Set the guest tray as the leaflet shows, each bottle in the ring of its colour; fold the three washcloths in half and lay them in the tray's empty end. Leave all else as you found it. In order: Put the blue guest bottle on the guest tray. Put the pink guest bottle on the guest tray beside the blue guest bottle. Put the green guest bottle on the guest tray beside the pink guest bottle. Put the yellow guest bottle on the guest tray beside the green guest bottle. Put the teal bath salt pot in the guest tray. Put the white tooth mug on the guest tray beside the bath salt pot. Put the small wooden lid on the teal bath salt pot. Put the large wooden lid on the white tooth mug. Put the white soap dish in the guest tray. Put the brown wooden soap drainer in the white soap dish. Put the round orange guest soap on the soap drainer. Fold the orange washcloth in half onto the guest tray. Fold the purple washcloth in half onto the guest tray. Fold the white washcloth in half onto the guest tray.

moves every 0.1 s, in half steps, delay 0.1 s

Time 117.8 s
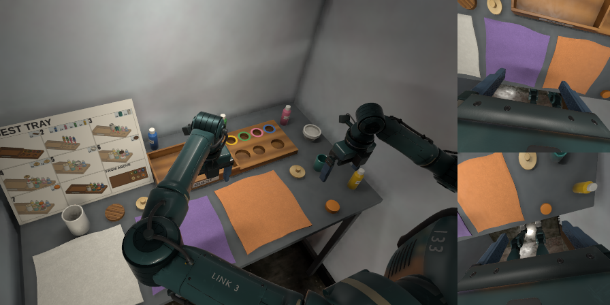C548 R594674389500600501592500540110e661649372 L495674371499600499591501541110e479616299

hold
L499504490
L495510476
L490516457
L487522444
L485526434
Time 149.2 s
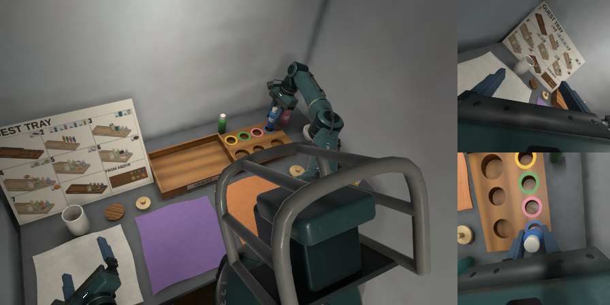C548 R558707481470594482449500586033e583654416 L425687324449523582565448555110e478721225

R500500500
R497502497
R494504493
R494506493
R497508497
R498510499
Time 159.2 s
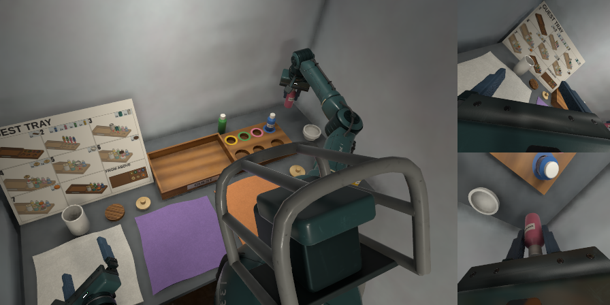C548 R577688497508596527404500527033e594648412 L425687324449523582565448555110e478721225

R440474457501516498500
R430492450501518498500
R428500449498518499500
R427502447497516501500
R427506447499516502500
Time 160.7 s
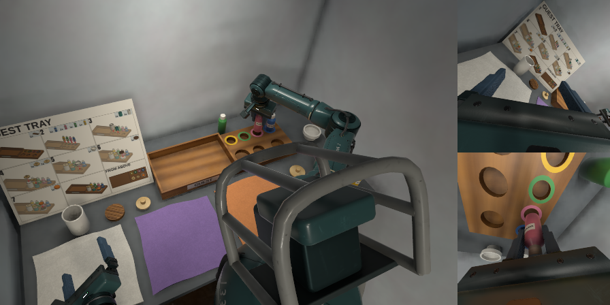C548 R546705475514596525413500550033e594650412 L425687324449523582565448555110e478721225

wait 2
R501500498
R500504496
R500508496
R501510498
R501510498
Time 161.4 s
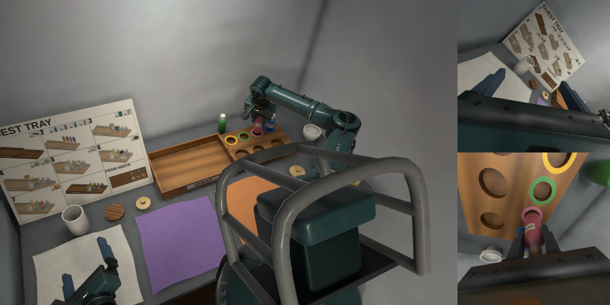C548 R546707475514596525413500550033e594650412 L425687324449523582565448555110e478721225

R500512500
R500512500
R500512500
R500510500
R498510499
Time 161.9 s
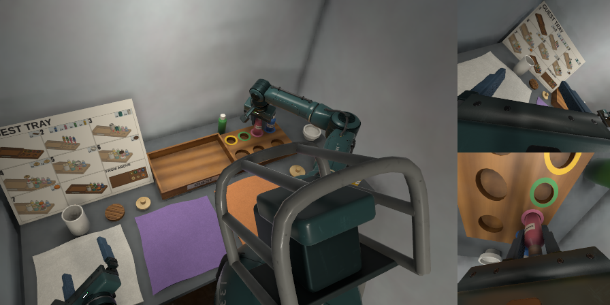C548 R546710475514596525413500550033e594651412 L425687324449524582565448555110e478721225

R500512500
R500512500
R500512500
R500510500
R500506500
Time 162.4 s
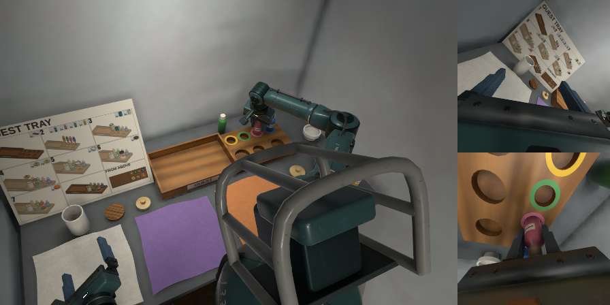C548 R546713475514596525413500550033e594651412 L425687324449523582565448555110e478721225

R500500500
hold
hold
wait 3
R500500500500500500523
hold
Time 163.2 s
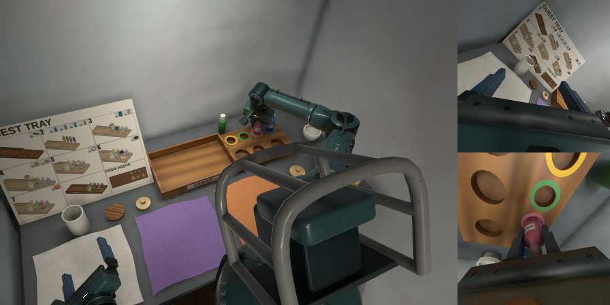C548 R546713475514596525413500550033e594651412 L425687324449523582565448555110e478721225

hold
hold
hold
hold
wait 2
R500482500
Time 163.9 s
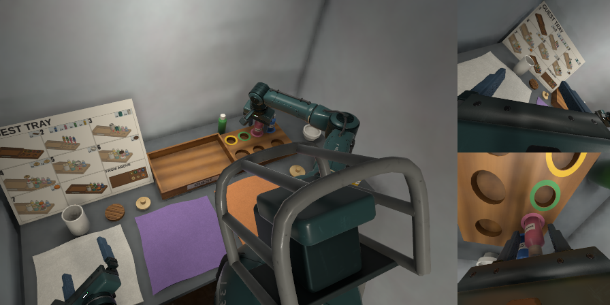C548 R546713475514596525413500550056e594651412 L425687324449523582565448555110e478721225

R500464500
R500444500
R498432499
R487426501
R471434503498500499500
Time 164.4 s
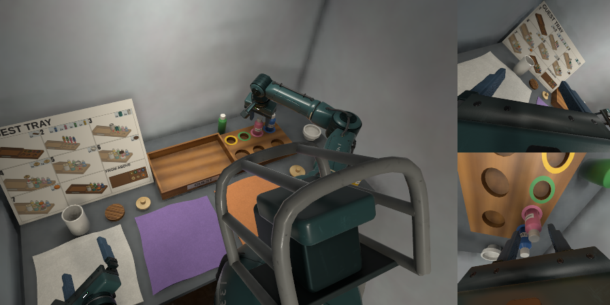C548 R546705475514596525413500550056e594650412 L425687324449523582565448555110e478721225

R445460507496498500500
R426484509495498502500
R415498509495496502500
R415500509497496503500
R415500509497498503500
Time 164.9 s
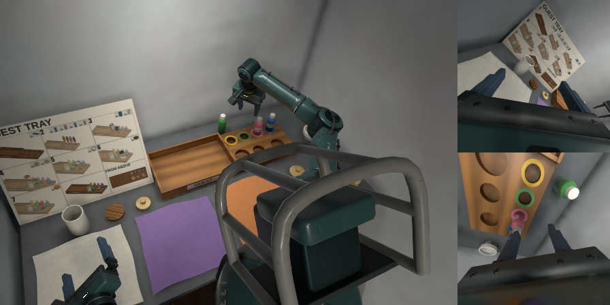C548 R531693476513597522413500549056e580654417 L425687324449524582565448555110e478721225

R418502508497498503500
R425506507497496503500
R439512506497496501500
R462520503
R484524502500500500500
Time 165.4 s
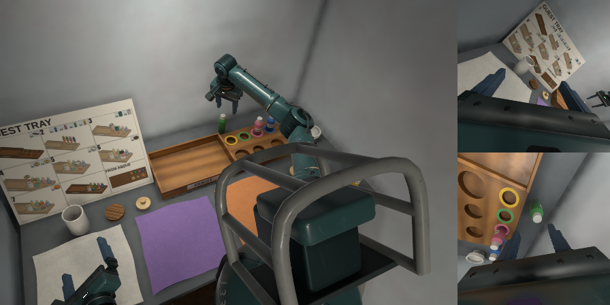C548 R511695478510598518411500546056e560657419 L425687324449524582565448555110e478721225

R497518501
hold
hold
hold
R502512501
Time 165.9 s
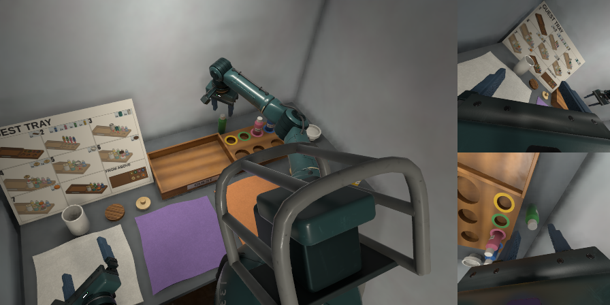C548 R509698478510598518411501546056e558658419 L425687324449523582565448555110e478721225

R500526500
R501542498499500502500
R501552498e510514498
R500558500e508512497
R500556500
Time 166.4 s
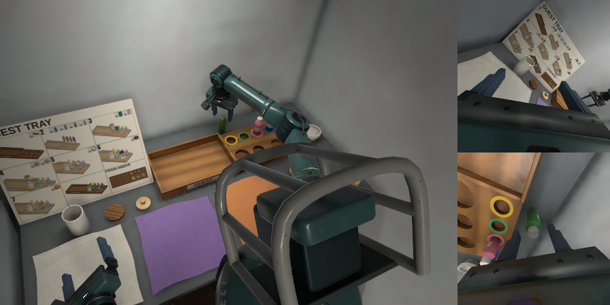C548 R509704478509598518411500546056e560660419 L425687324449523582565448555110e478721225

R500542500
R500528500
hold
R500504500
hold
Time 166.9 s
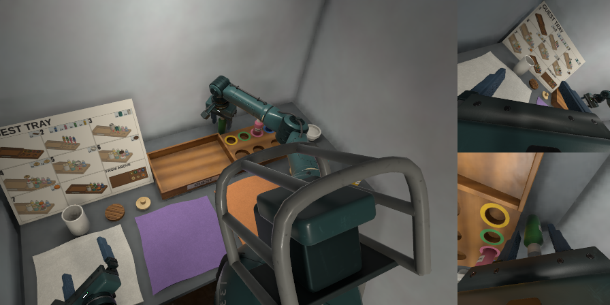C548 R509715478509598518411500546056e560663418 L425687324449524582565448555110e478721225

hold
R500500500500500500496
hold
R500500500500500500496
hold
R500500500500500500496
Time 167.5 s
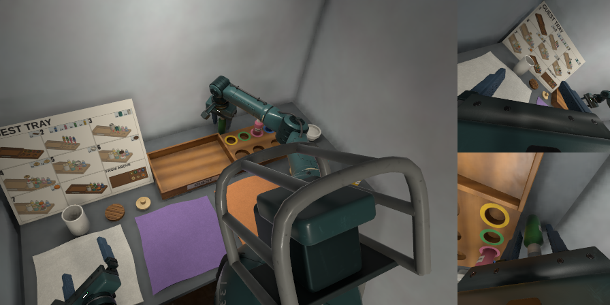C548 R509716478509598518411500546049e560663418 L425687324449523582565448555110e478721225

hold
R500500500500500500496
hold
R500500500500500500496
hold
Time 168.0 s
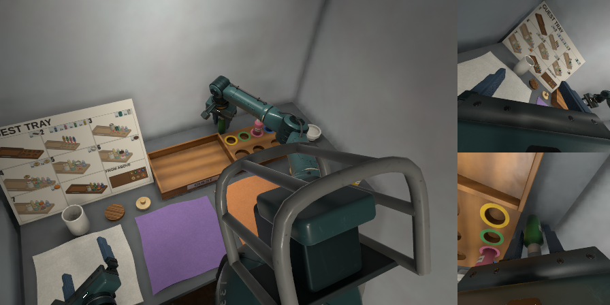C548 R509716478509598518411500546037e560663418 L425687324449523582565448555110e478721225

R500500500500500500496
hold
R500500500500500500496
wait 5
R500480500500506500500
R501460498500514500500
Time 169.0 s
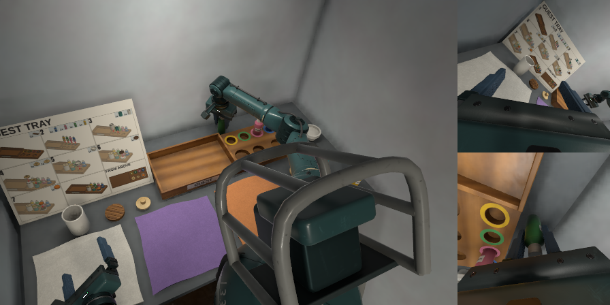C548 R509715478510598518411500546033e560663418 L425687324449523582565448555110e478721225

R501438498502522501500
R503428499502528501500
R505442498500534500500
R509466495498538499500
R511484494501540498500
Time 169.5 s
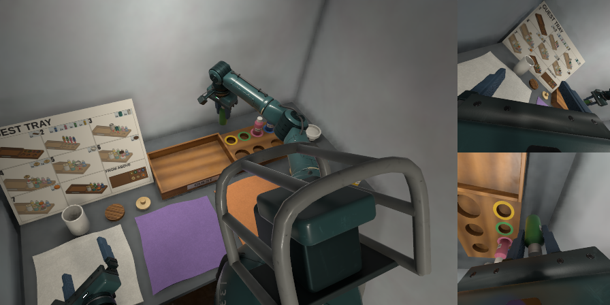C548 R510701477513598516425499566033e558659419 L425687324449523582565448555110e478721225

R511490494500540500500
R511492494500538500500
R511494494500538500500
R514496493500538500500
R514496493500538500500
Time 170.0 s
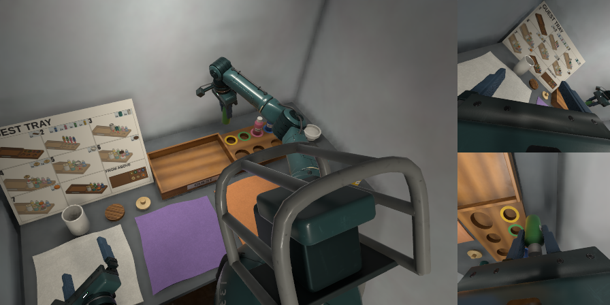C548 R513698476518598511453499588033e557658419 L425687324449523582565448555110e478721225

R514496493498540499500
R513496495500540500500
R511498494500538500500
R514498493500538500500
R512498492500538500500
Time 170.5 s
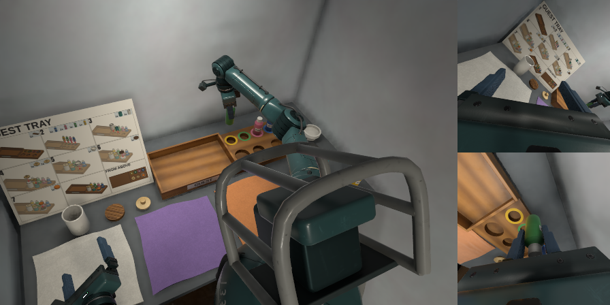C548 R516698474520598504487499599033e556658419 L425687324449523582565448555110e478721225

R511498494500538500500
R511498494500540500500
R511498494500540500500
R511500494500538500500
R511500494500538500500e508494501
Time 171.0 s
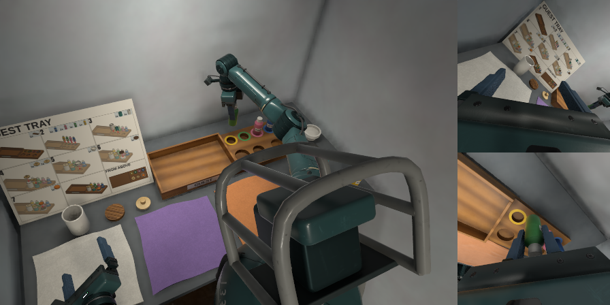C548 R519697473520598498519498598033e557659419 L425687324449523582565448555110e478721225

R511500494500538500500
R511498494500538500500
R511500494497538501500
R511500494499540502500
R511502494500540500500
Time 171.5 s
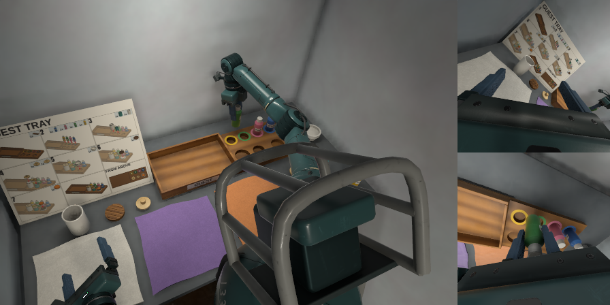C548 R522697471517598490555499584033e559658419 L425687324449524582565448555110e478721225

R511502494500538500500
R511500494500538500500
R511500494500538500500
R511502494500538500500
R511502494500538500500
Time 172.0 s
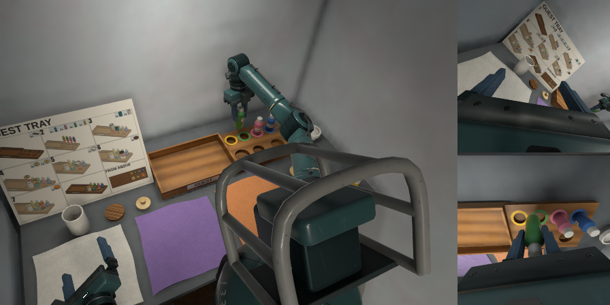C548 R525698470513598486578499562033e562659419 L425687324449523583565448555110e478721225

R511500494500538500500
R509500495499538502500
R509502495497540501500
R511502496498540499500
R509502495500538500500
